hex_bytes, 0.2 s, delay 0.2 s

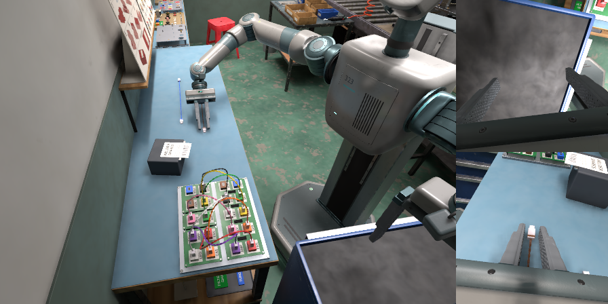R -110 692 868, 12 57 -81, -99 0 -15, 27. L 308 446 171, 0 100 0, -47 0 88, 128. Base. Camera 1509, -1 70 72, 100 1 0

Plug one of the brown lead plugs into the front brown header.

7FB800801800800800FFF800800800800800800000800800800
